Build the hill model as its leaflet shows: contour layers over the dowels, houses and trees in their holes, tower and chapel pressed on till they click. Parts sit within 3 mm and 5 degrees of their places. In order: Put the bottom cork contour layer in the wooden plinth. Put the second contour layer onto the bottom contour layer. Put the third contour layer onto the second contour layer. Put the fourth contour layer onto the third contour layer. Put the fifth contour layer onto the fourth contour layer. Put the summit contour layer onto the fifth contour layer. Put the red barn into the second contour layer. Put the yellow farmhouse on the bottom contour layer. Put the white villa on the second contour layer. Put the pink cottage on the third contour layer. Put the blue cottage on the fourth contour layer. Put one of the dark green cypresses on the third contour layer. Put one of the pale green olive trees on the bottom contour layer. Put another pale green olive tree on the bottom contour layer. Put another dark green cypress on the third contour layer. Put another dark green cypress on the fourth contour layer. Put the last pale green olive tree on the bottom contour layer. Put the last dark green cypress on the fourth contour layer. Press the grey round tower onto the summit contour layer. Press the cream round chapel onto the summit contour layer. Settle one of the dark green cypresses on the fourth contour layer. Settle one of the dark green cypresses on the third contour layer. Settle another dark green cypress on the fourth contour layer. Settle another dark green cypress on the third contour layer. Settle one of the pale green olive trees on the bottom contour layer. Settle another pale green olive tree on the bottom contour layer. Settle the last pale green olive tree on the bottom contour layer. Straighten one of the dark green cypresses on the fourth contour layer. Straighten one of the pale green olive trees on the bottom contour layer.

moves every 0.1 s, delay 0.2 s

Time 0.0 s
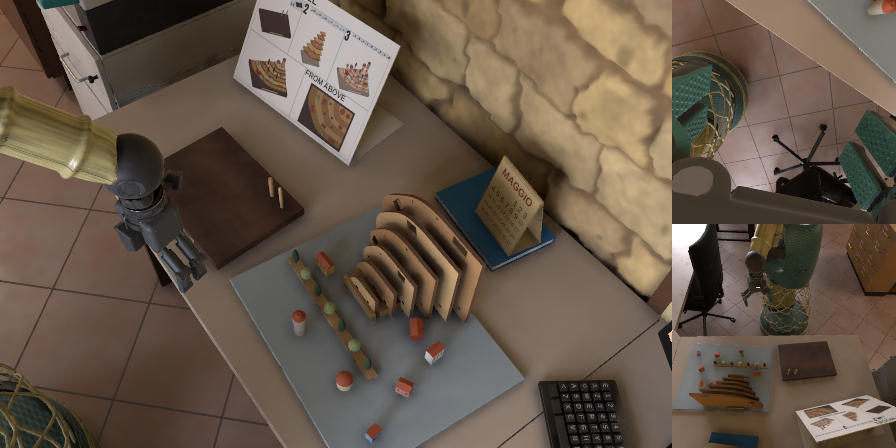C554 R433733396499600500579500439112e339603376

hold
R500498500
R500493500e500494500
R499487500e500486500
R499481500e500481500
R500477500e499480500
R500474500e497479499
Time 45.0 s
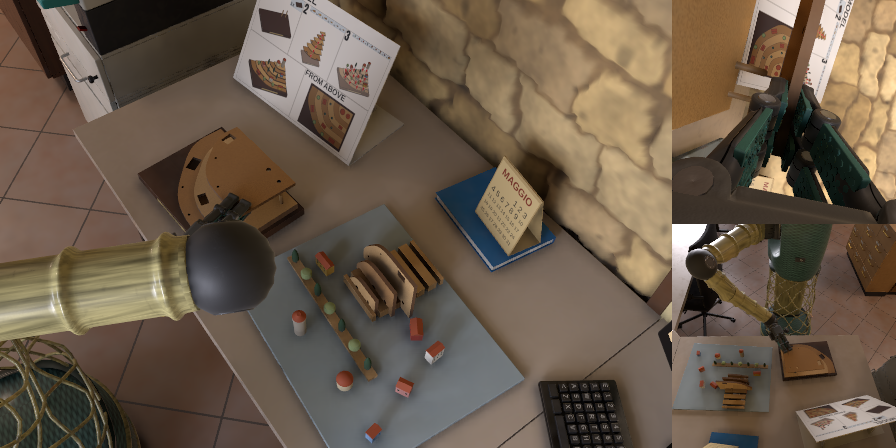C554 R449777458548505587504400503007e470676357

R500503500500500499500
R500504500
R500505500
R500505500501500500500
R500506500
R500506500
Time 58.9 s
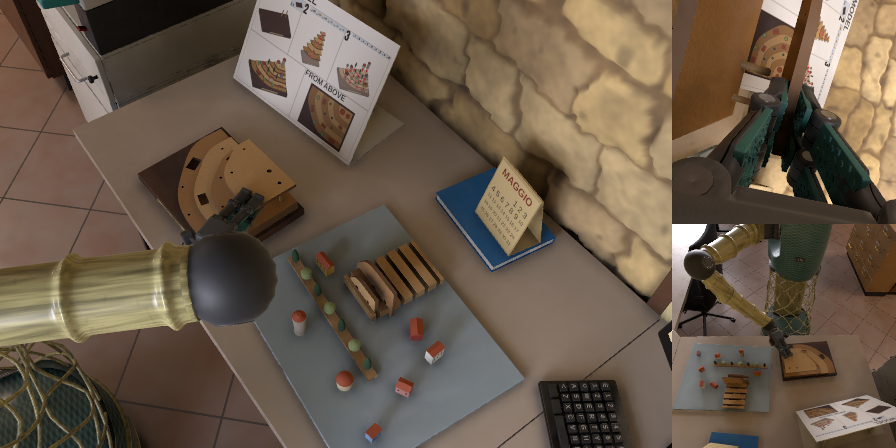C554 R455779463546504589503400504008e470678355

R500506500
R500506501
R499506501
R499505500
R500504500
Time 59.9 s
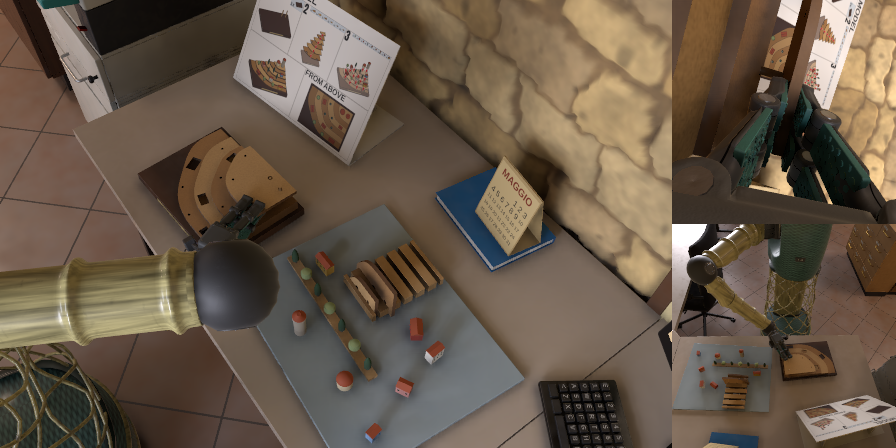C554 R456784463546504589503400503008e470683356

R500501500499500501500
R500504500498500502500
R500505501498501503500
R500505501497501503500
R500503500
hold
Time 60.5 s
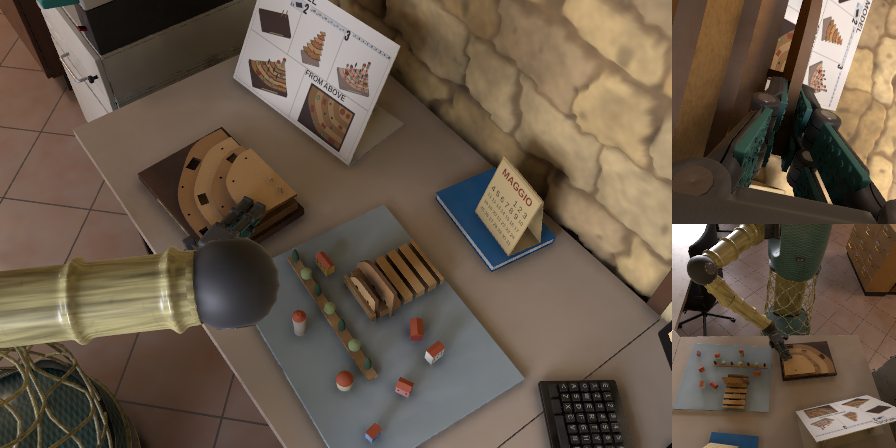C554 R455786463546508588507400506008e470683356

hold
R500500500500500501510
R500500500500500501504
hold
hold
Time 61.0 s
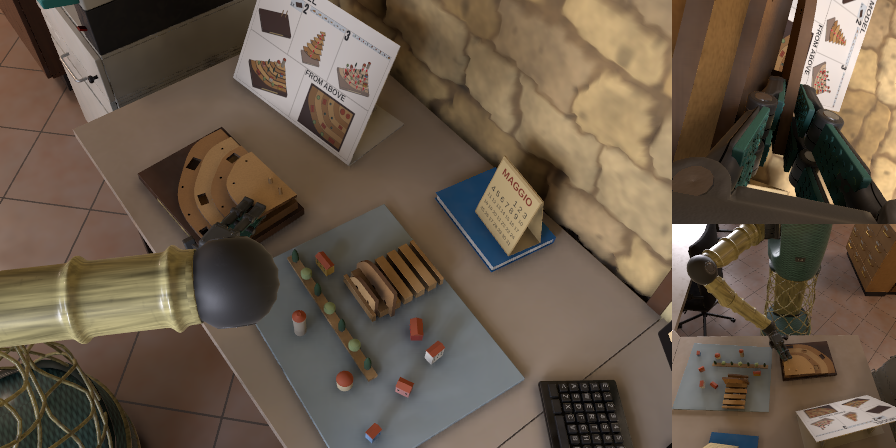C554 R456786463546509588507400506016e470683356

R498500499
R494500496
R489500492e501502494
R485499488e501503492
R486499488e501503493
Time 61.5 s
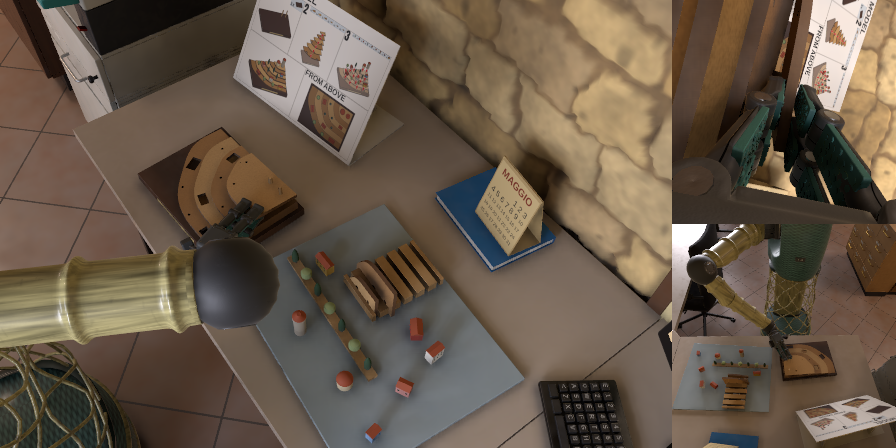C554 R453787461546509588507400507012e470683355

R488499491
R492500495
hold
hold
R500500500
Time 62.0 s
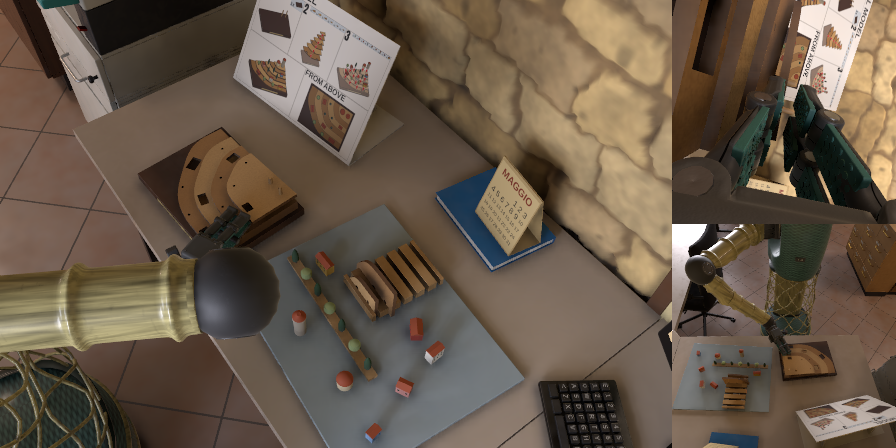C554 R448786456546509588507400506012e471684353

hold
R500498500499500500512
R500495500497501502500
R499490500495500505500
R499486500493499507500
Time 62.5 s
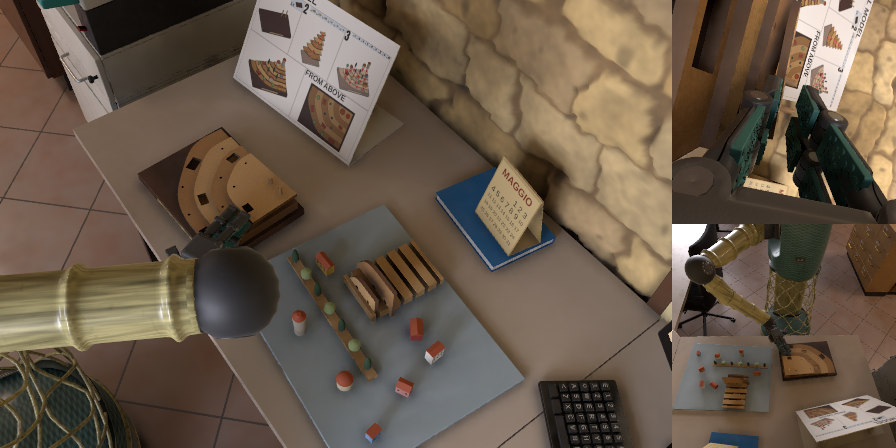C554 R448786456546511588509401508024e471682353

R499483500491497509500
R500482501490496511500e494455488
R501484503490495512500e493456486
R503488505490494513500
R505491507490495513500
